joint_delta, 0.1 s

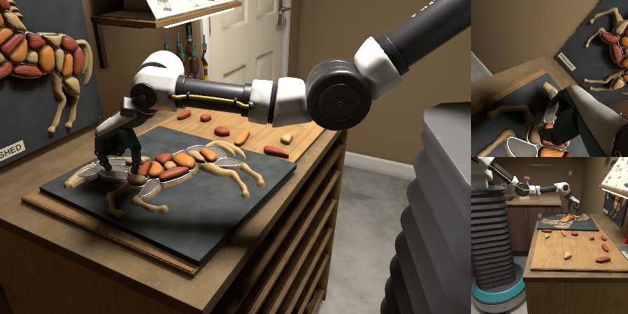R joints 43 -2 53 -6 -59 7, 670 -221 72, 0 0 -100, 100 -8 0, 27, tips 16 19 125, 15 78 125, 6 43 74, -10 40 66, -22 39 60. Torso joints 443. Base. Camera 325 439 471, 14 -87 -47, -99 -15 -1

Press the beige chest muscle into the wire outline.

R456495574486469509502t499497500i500500500m500500500r500500500l501501499 B500500500
